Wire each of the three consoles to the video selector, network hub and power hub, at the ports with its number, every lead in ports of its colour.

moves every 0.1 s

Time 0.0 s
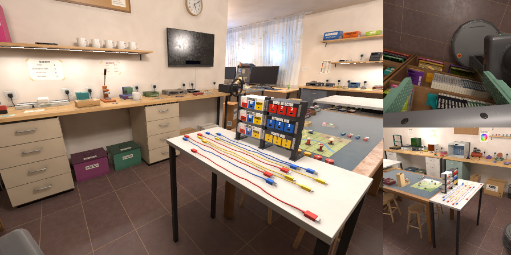C518 R377493340500600500581500442110e437418272

R501500500
B503501500
B511502500
B522505500
B533507500
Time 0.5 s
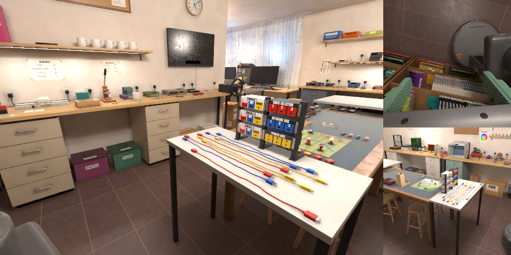C518 R380493346500600500581500442110e439418276

B542510500
B549511500
B555512500
B560513500
B563515500
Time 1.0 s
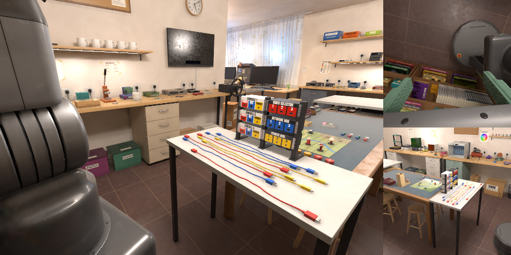C518 R392493375500600500581500442110e450418303

B563515500
B562514500
B559513500
B554512500
B547511500
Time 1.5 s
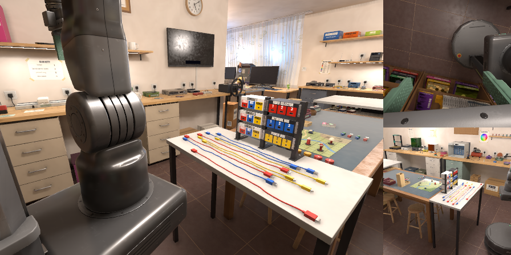C518 R405493406500600500581500442110e463418335

B539509500
B530507500
B520504500
B510502500
hold
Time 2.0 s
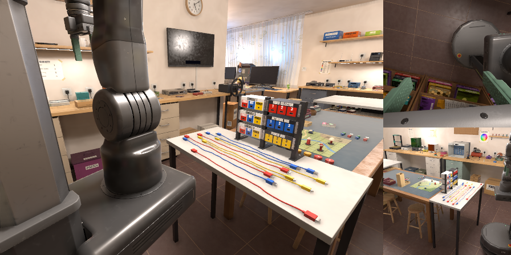C518 R410493418500600500581500442110e469418349

hold
hold
hold
hold
R501502500
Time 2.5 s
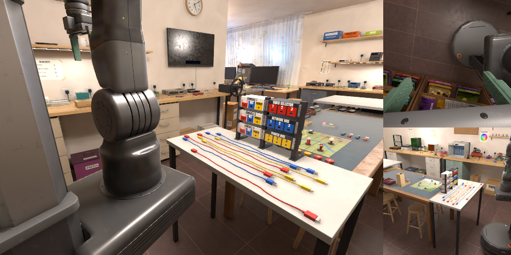C518 R409494417500600500581500442110e469418348

R501506500e500506500
R501511500e500513500
R501516500e500518500
R501521500e500520500
R501526500e499521501
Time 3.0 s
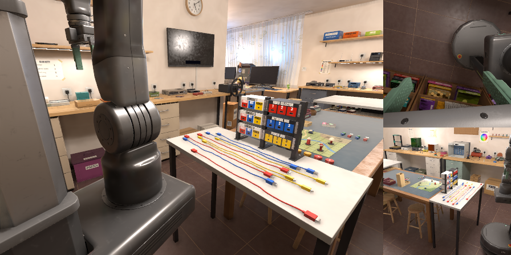C518 R409503417500600500581500442110e469425349

R501524500e499521501
R501521500e500520500
R501519500e500520500
R501520500e500520500
R501519500e500520500
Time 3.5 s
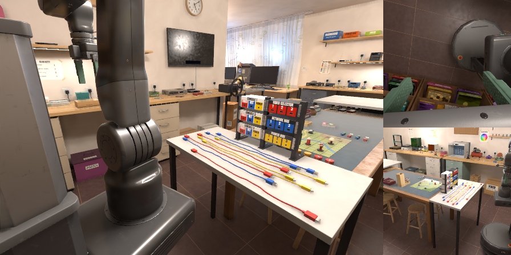C518 R409515417500600500581500442110e469436349

R501519499e500520500
R501520499e500520500
R500519500e500520500
R500518500e500520500
R501519500e500520500
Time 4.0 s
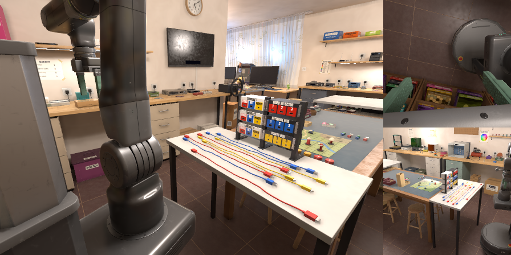C518 R409526417500600500581500442110e469447349

R501520500e500520500
R501521500e500520500
R501520500e500520500
R501518500e500520500
R501518500e500520500
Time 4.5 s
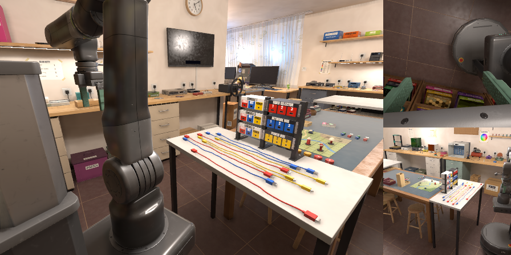C518 R409537417500600500581500442110e469458349

R501517500e501520500
R501512500e501518499
R501506500e501511499
R500501500
hold
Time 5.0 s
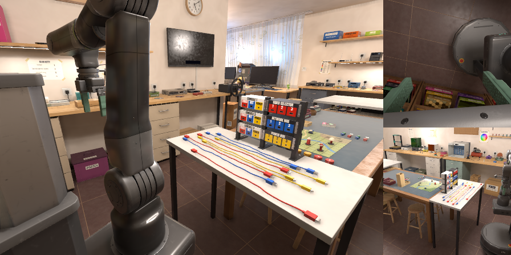C518 R409541417500600500581500442110e469466348

hold
R501501500
hold
R508500502501501500500
R521499506502502498500
R534497510504503497500
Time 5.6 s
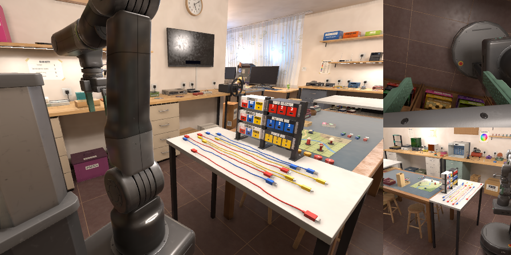C518 R415541419502600502580499440110e470466347

R544496513507505495500
R551496515508506494500
R555496518508507493500
R557495519508507493500
R557495519508507493500
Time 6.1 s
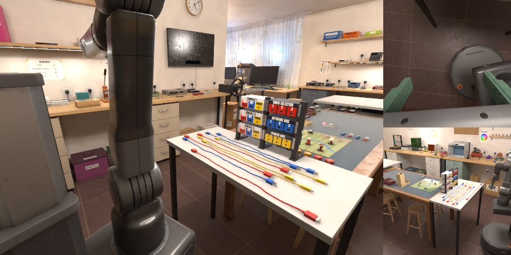C518 R444538428514598515572500431110e474467337

R557495519508506492500
R557495519507506491500
R557494519507507492500
R558494518507507492500
R558494516507507491500
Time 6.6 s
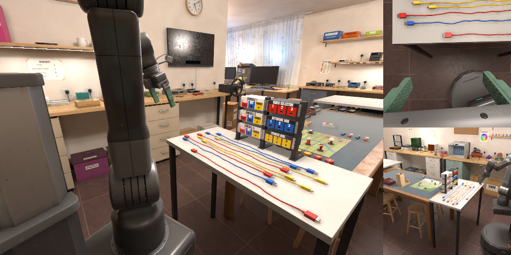C518 R476535438530592525563500423110e469467333

R558494515507506491500
R559494513507506491500
R560494511506507491500
R559494509506507491500
R559494506506507490500
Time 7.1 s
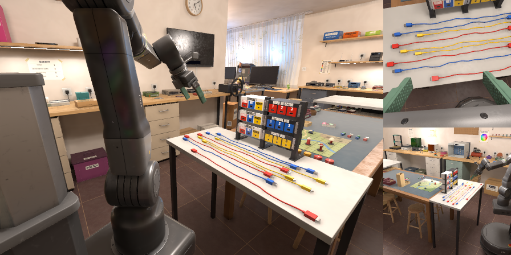C518 R508532443547583530553500415110e462467337

R559494504506507490500
R557494502505506491500
R551495500504505492500
R543495499504504493500
R529497499503503495500
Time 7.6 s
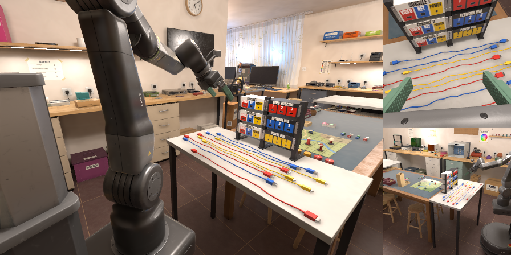C518 R535530443561573531545500411110e459466346

R513498499
hold
hold
hold
R502508512499496501460
R504517525498490502460
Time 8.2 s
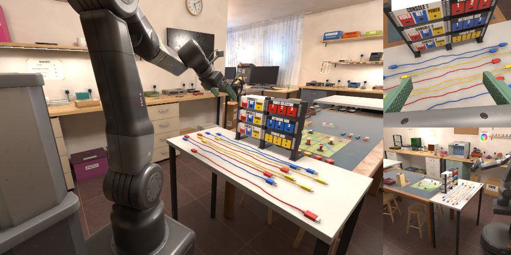C518 R537531445561573532546500411110e460465349

R505524535497484504460
R505528540497479505500
R506532547496477505460
R507534551496477504464
R508536552495477504500
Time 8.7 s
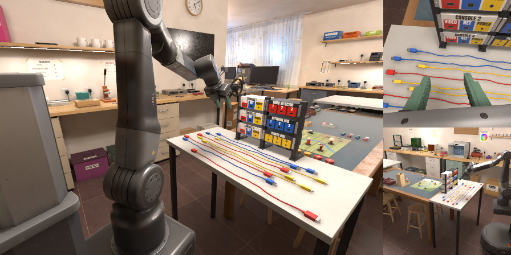C518 R541547469539580546576499435040e470467371

R507536552495477504500
R507536551495477503500
R507536550494476502500
R507537548494476502500
R506537546494477502500
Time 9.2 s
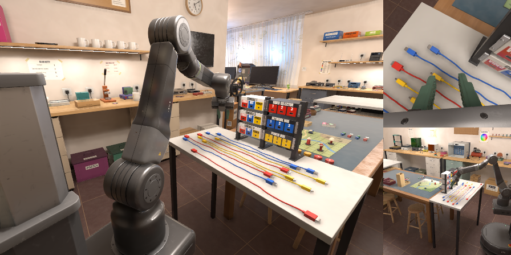C518 R545568498513587548597500475034e486479402

R505533539494477501500
R504528532494477500500
R503522523496482500500
R502517516497488500500
R501508508499494500500
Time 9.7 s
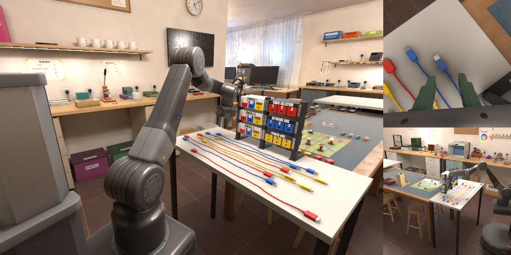C518 R547583514495591540599500511034e497496421

R500502502
hold
R500499499
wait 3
R500498498
hold
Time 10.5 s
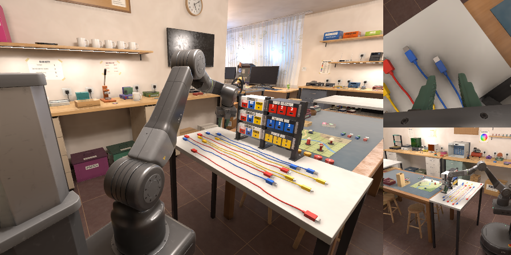C518 R548584515495591540599500512034e497497422

hold
hold
R496512504500496499496
R492524508500492499500
R491529511500491500500
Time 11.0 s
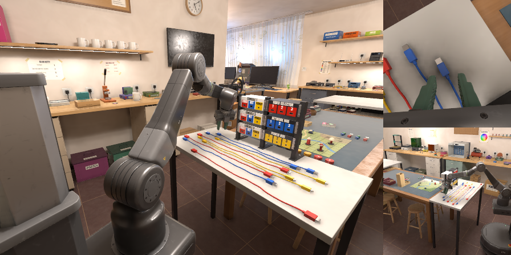C518 R546591517492592540598500520030e498500425

R492527510500491500500
R494521508500494500500
R497514505
R499507502
hold
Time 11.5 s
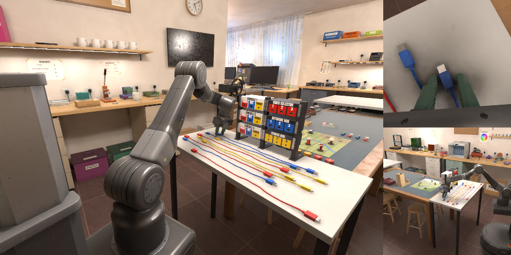C518 R544600521490592539596500526030e499506430

hold
R499499499500500500470
hold
R500499500
hold
R500499499
hold
